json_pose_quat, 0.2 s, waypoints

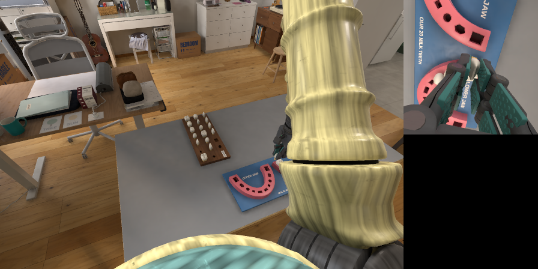R 416 -621 143, 0 0 -100, 97 -24 0, 12. Base. Head -30 45. Camera 121 -42 810, 61 -35 -71, -50 -87 0
{"arm": {"position": [0.416, -0.621, 0.143], "rotation": [0.002, -0.788, -0.615, -0.001], "gripper": 0.012}, "base": [0.000, 0.000, 0.000], "head": [-0.523, 0.784]}

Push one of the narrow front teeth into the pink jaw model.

{"arm": {"position": [0.384, -0.647, 0.143], "rotation": [0.002, -0.837, -0.548, -0.001], "gripper": 0.000}, "head": [-0.525, 0.784]}
